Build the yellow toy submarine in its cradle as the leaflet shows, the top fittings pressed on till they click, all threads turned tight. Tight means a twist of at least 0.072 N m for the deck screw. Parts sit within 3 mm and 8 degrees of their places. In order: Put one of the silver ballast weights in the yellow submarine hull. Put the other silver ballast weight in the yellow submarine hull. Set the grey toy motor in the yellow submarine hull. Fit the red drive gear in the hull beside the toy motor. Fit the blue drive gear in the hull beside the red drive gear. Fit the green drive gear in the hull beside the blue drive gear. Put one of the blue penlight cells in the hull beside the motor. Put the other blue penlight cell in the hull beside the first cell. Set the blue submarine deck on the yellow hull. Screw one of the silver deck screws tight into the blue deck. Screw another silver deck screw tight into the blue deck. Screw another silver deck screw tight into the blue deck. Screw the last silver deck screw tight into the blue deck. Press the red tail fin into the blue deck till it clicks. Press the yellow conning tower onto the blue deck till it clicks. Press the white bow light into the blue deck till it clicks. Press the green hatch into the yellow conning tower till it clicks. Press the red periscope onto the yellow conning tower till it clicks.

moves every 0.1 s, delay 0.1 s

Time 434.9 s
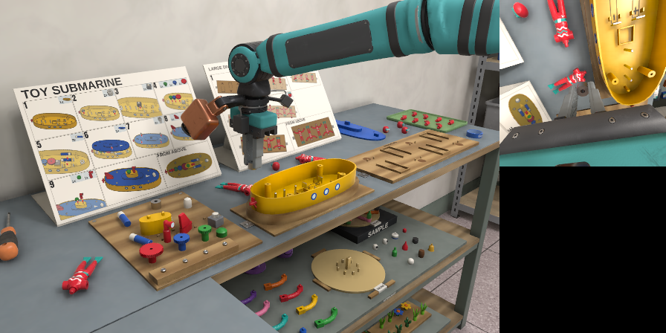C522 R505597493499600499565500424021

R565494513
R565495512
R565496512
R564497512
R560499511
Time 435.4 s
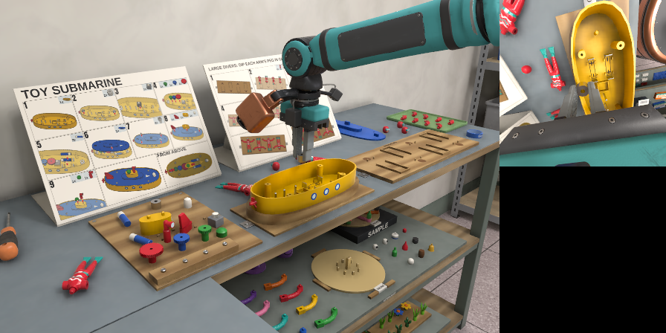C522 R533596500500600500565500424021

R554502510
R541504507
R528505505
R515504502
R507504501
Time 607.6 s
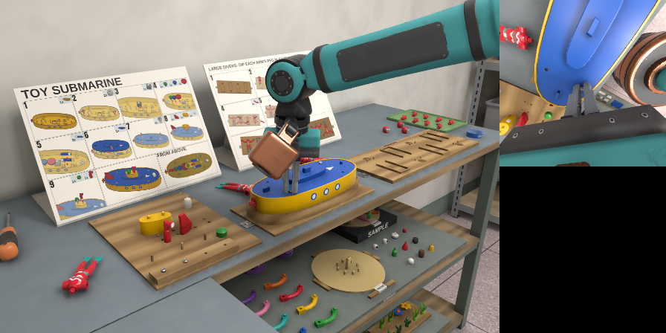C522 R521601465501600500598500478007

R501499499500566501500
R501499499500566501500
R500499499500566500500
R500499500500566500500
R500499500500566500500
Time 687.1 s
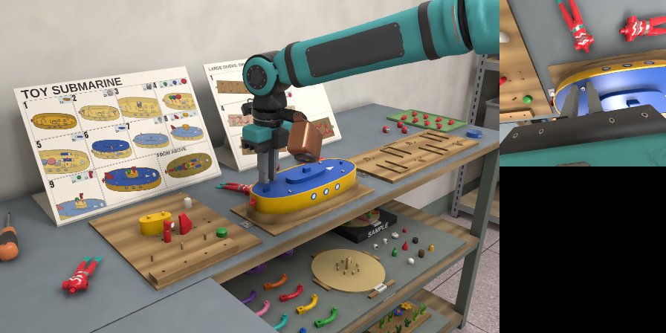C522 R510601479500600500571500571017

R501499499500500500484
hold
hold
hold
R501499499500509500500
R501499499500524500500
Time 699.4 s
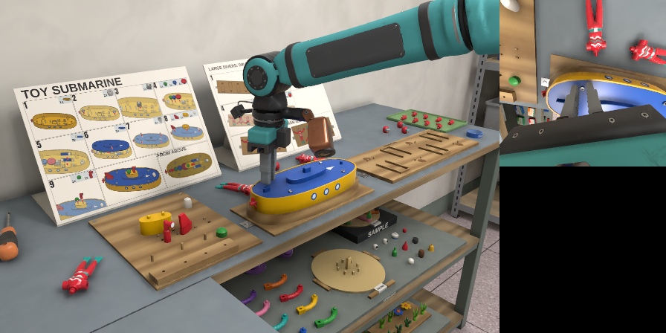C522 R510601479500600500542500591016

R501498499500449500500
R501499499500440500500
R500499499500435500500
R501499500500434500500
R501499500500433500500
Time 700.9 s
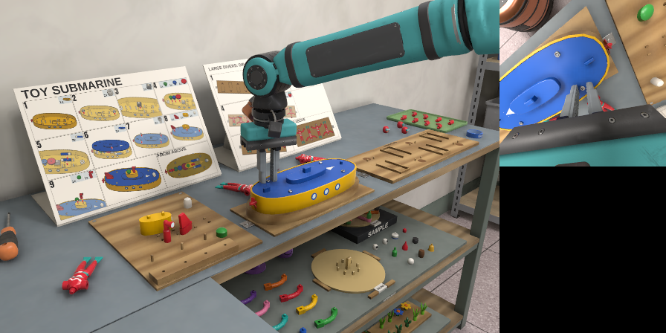C522 R510601479500600500406500465016

R500499499500500500485
hold
hold
hold
hold
R501498499500511500500
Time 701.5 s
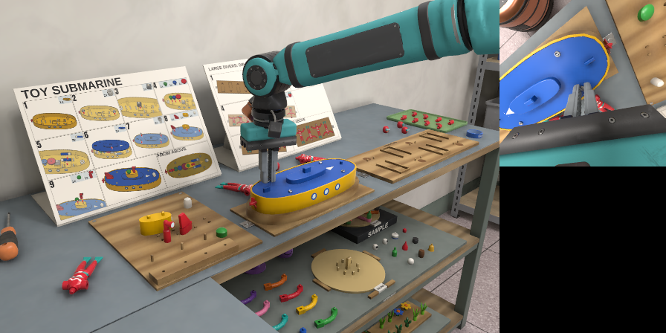C522 R510601478500600500406500465008

R501498499500528500500
R501499499500546500500
R501499500500557500500
R501499500500563500500
R501499500500566500500
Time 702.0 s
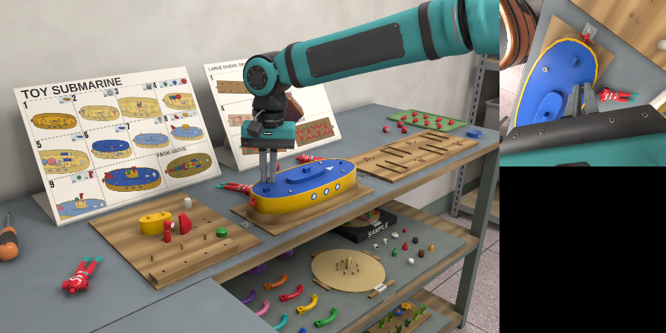C522 R510601478500600500402500521008

R500499499500567500500
R500499499500567500500
R500499499500566500500
R501499500500566500500
R501499500500565500500
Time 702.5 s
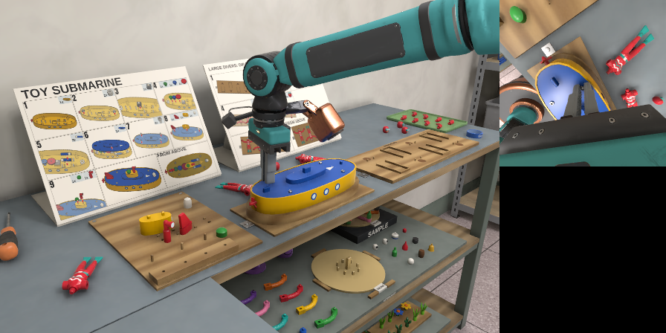C522 R510601478500600500468500595008

R501498500499560500500
R500498499499549500500
R500499500500530500500
hold
hold
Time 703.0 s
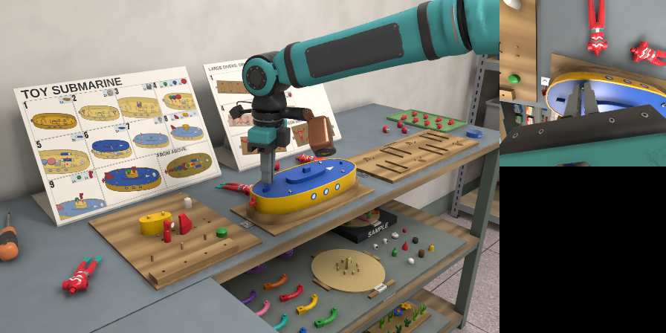C522 R510601478500600500541500591008

hold
R501498499500501501510
R501498499500500501508
hold
R501497500500500500500
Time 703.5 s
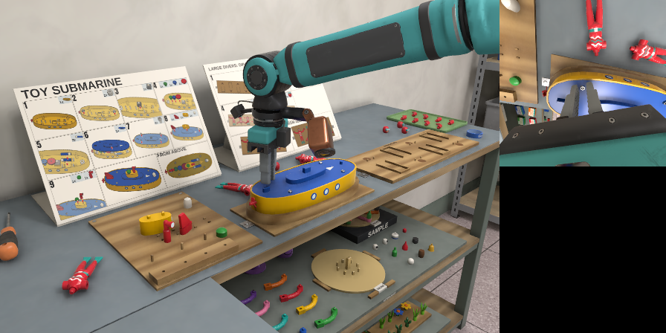C522 R510601478500600500542500591016

R501494500
R501488500
R500482499
R494477495500494500500
R486474489500485500500
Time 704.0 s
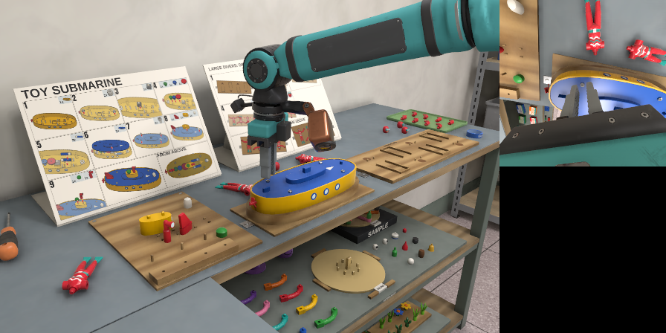C522 R510597478500600500542500591016

R475478482500473500500
R466485476500463500500
R462493473500457500500
R461498472500455500500
R463500473500455500500
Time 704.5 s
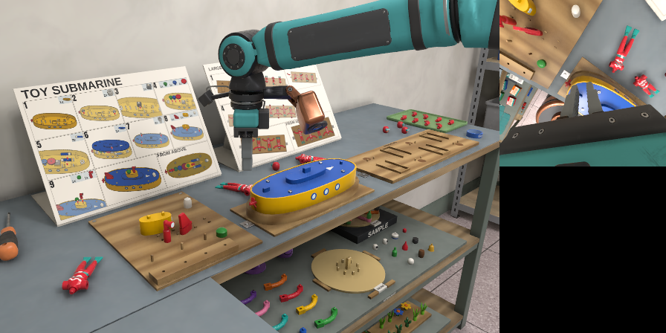C522 R497590470500600500495500600016

R463502474500454500500
R463503474500454501500
R463505474500454501500
R463507473500456501500
R462509473500458500500
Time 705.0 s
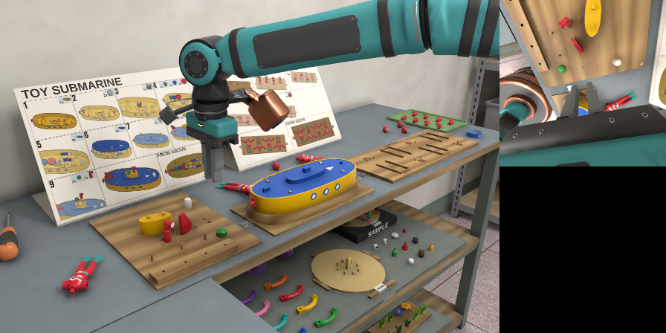C522 R480592458500600500430500572016

R467510477500468500500
R476510483500479500500
R487508490
R495506495500497501500
R499504498
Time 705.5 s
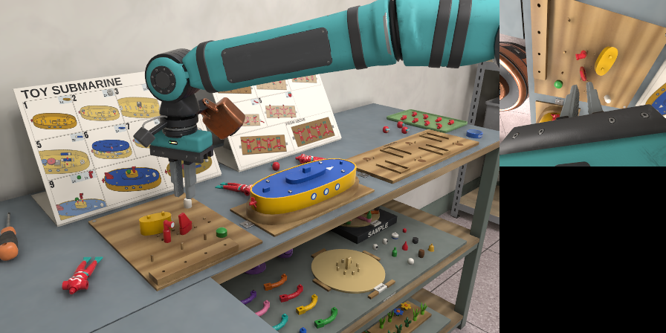C522 R469596449501600500408500540016

hold
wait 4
R501498501
hold
hold
hold
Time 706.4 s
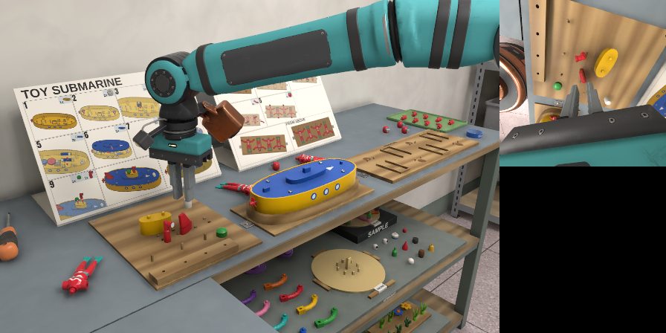C522 R468597449500600500409500540016

R501507500500499500509
R501515500
R501522500
R501522500
R501522500
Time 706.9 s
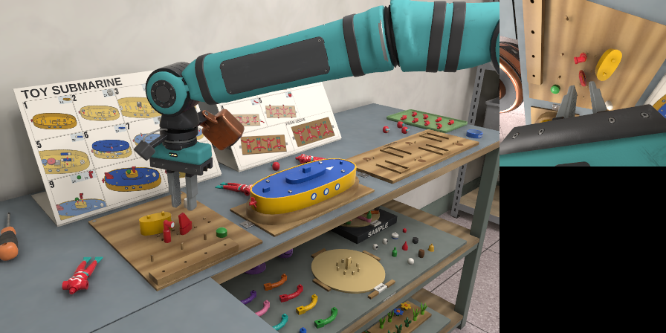C522 R468603449500600500408500540025

R501522500
R501518500
R502514500
R502509500
R501506500
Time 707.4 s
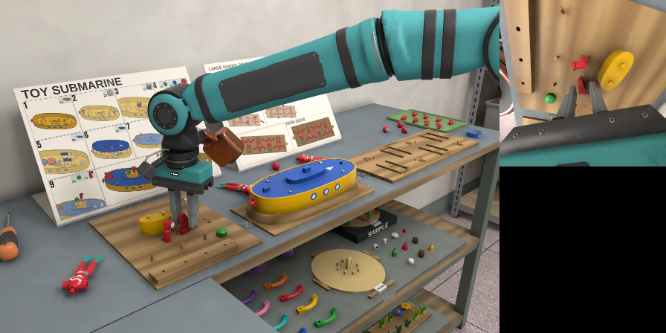C522 R468612449500600500408500540025

hold
hold
hold
R501498500500500500476
hold
hold
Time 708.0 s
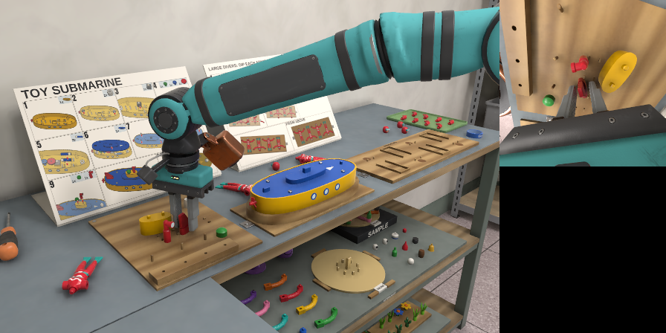C522 R468613449500600500408500540021

R501499500
R501498500
R501494500
R502488501
R506481502499501500500
R512475505498504500500
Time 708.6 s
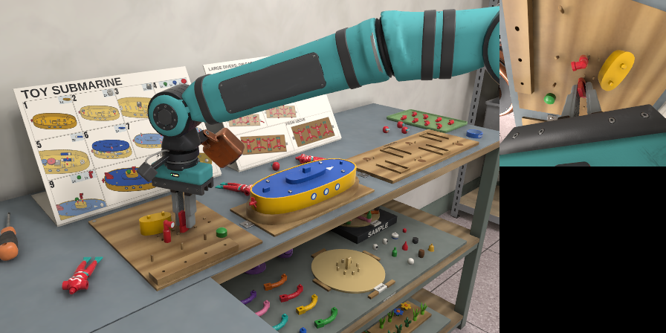C522 R468611449500600500408500540013

R525471510497509500500
R539469516496513500500
R549471521495517499500
R554473522494519498500
R555478523494520498500
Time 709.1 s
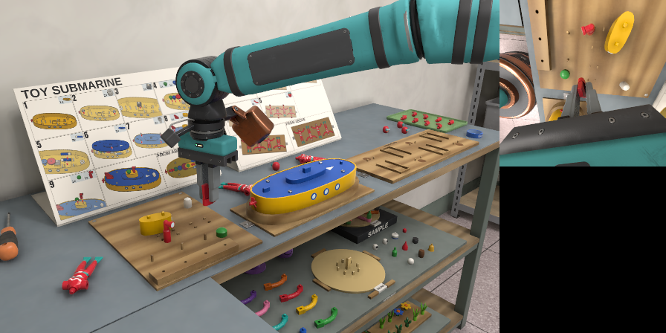C522 R482599455500600495416503555013

R555481523494519497500
R552486522495516497500
R546492519496513497500
R535500514497509498500
R524503509
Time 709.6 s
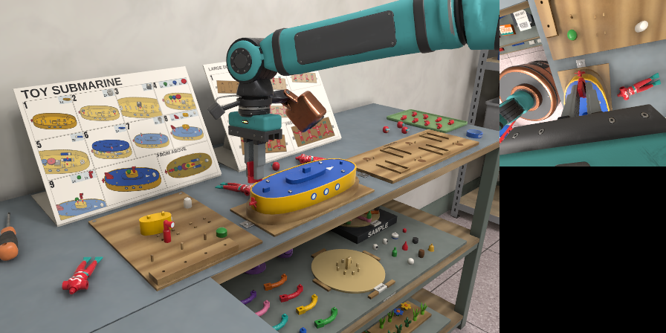C522 R505593465501599486434511574013

R512506504
R505505502
hold
R501500500
hold
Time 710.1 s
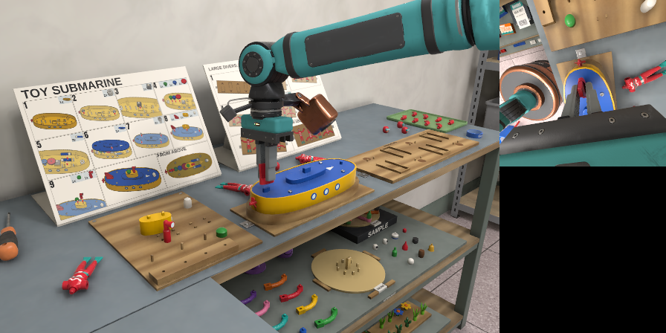C522 R509595467501599485436512576013

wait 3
R500499499
hold
hold
R501499499
hold
hold
R500502499
R500505498
R500506498
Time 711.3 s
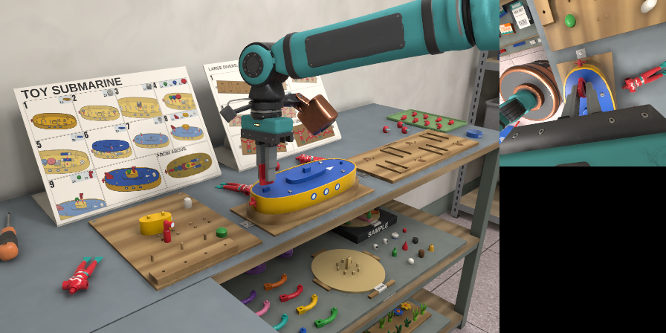C522 R509596467501599485436512576013

R501504498
hold
R501501498
R500500498
R500500497
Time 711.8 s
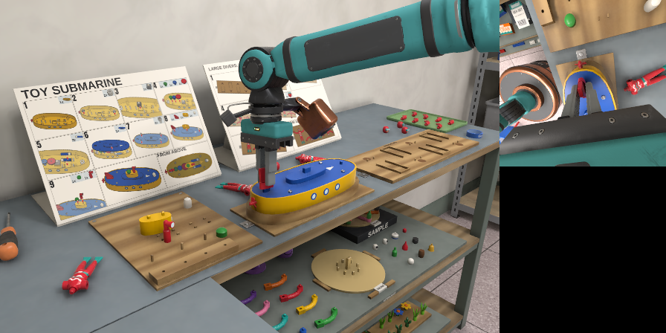C522 R509597466501599485436512576013

R500500497502500500500
R501500497504500501500
R501500498506500501500
R501500498508500501500
R501501499509500501500
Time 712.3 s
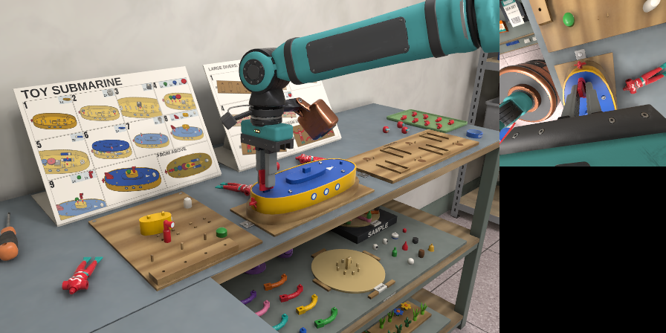C522 R509598466501600491435507576013

R500501499508500501500
R500502500
R501504500
hold
hold
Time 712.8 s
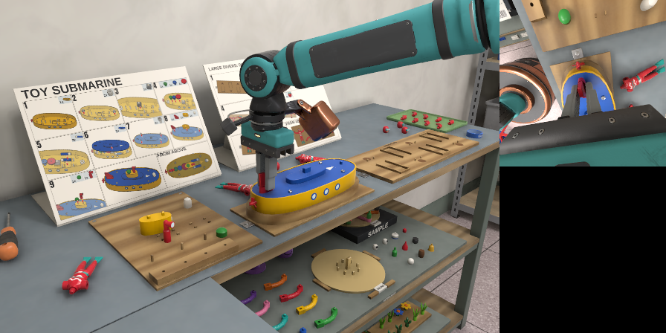C522 R509599466500600499435501576013

hold
R500503500
R500505499
R500507499
R501509499
R501510500
R501510500500500500500
hold
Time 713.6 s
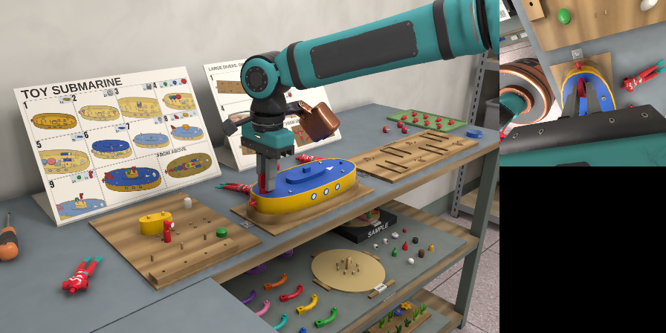C522 R509600466499600500435500576013

hold
R501503500
R501499500
R501497499
R501497499
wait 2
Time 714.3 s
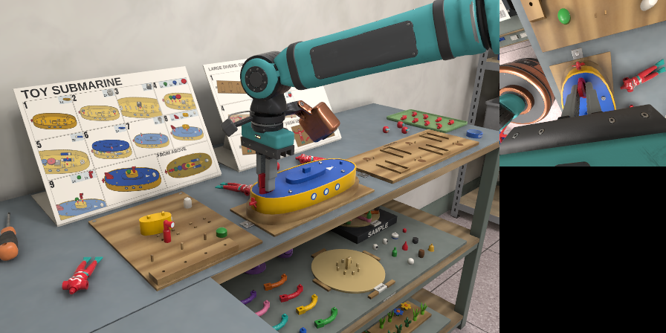C522 R509600466499600500435500576013

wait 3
R501497500500500500510
R501497500500500500507
hold
hold
R500497499
R500492499
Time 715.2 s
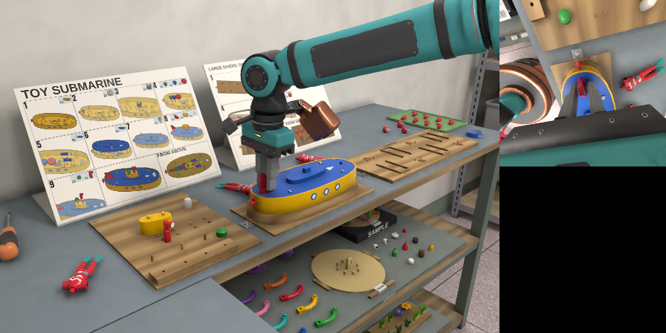C522 R509599466499600499435500576020

R500483499
R501473500
R495468498500501500500
R483469495500502500500
R468478490500504500500
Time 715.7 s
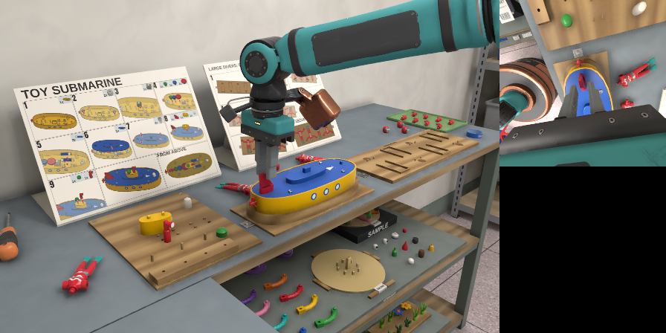C522 R509591466499600500436500576020

R454489486500505500500
R446499484500506500500
R443506483500507500500
R444510484500508500500
R445512484500508500500
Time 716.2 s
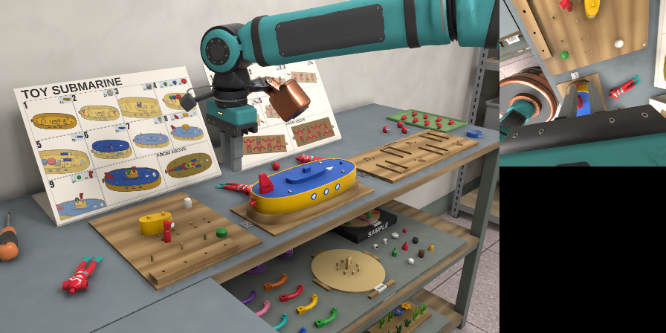C522 R489587460500600500442500581020

R445513484500508501500
R445514484500507501500
R449515485500506501500
R455515487500505500500
R466514490500504500500
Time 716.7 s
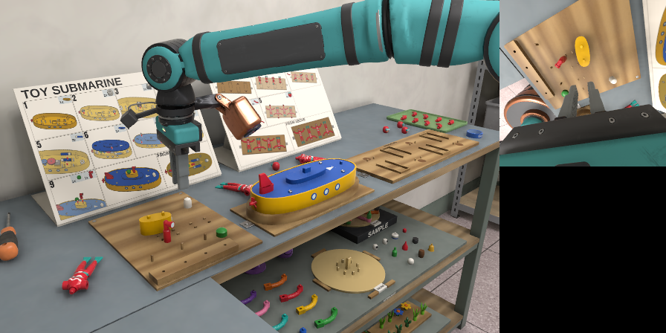C522 R464593453500600500452500588020

R477511494
R488508497
R495505499
hold
R500501500
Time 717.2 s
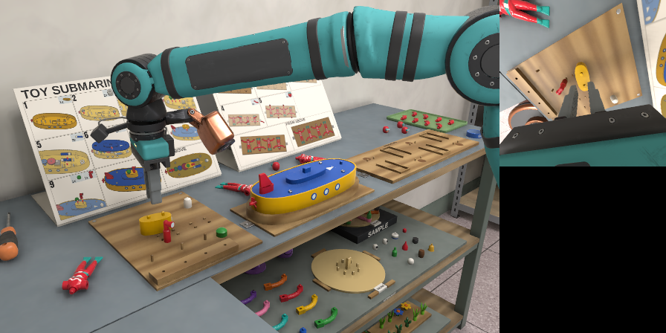C522 R454598450501600500455500589020

hold
hold
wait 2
R502498501
hold
hold
